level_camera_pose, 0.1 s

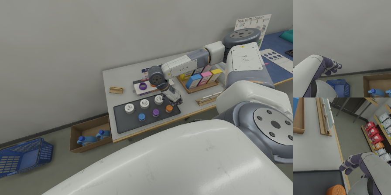R 147 513 312, 1 100 1, 96 0 -29, 72, tips 15 3 124, 24 91 125, 6 91 125, -10 41 66, -21 40 59. L -437 154 128, 0 100 0, 73 0 -68, 96, tips 15 12 123, 21 -106 124, 4 -106 125, -13 -107 122, -28 -104 102. Base. Head -26 57. Camera 604, 0 84 54, 100 0 0
R537628328501600501596500471072t500500500i500500500m500500500r500500500l500500500 L391539282500600500573500432096t500500500i500500500m500500500r500500500l500500500 B500500500 E500500

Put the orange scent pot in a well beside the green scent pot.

R537632322501600500589499455073r500499500l500499501 L391538282
